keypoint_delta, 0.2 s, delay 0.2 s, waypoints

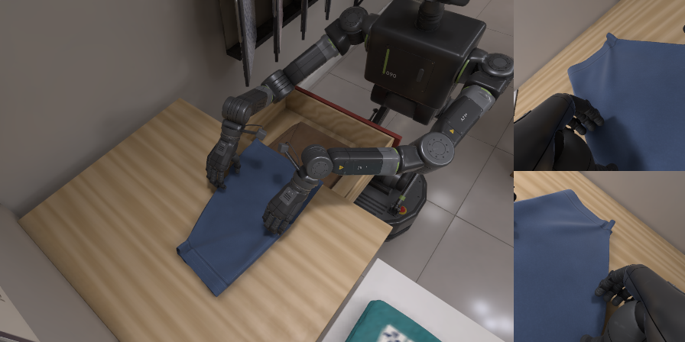R -144 904 624, 6 100 -6, -62 -1 -78, 55, tips 15 12 124, 21 82 125, 4 82 125, -13 83 122, -27 85 109. L 5 902 481, -7 100 4, 75 2 67, 55, tips 15 -12 124, 21 -81 126, 4 -82 126, -13 -83 122, -28 -85 110. Base. Camera 1110, -5 81 58, 100 6 0

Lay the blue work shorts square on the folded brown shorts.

R503514497496502498495500499t500500500i500499500m500500500r500500500l500500500 L500516500503501501498500494t500500500i500501500m500501500r500501500l500500500 B501500500
